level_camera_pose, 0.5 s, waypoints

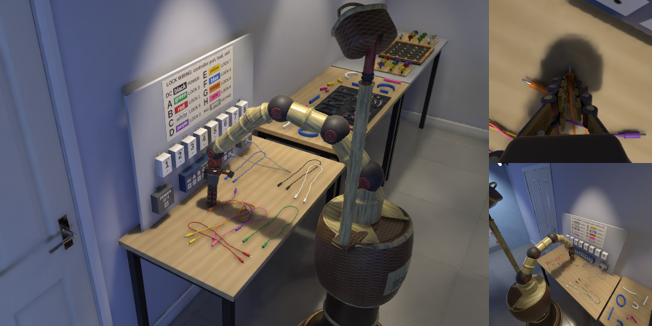R -140 1432 1917, -8 100 0, 9 0 100, 11. Base. Camera 1453, 1 54 84, 100 -1 0
R465858729492600500509500600011 B500500500

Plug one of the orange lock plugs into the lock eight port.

R475830727491600501508500600000
